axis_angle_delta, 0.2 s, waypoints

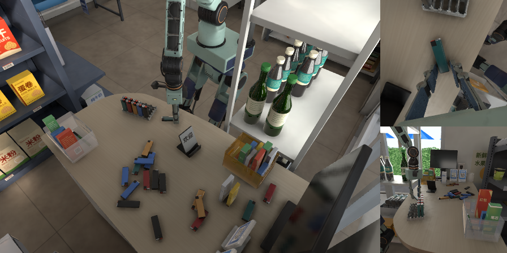R 413 175 22, 0 0 -100, -65 -76 0, 34. Base. Camera 874 769 866, -43 -47 -77, -74 67 0

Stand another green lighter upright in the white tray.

position: 0.0 0.0 0.4; rotation: -0.01 0.00 1.00 0.1
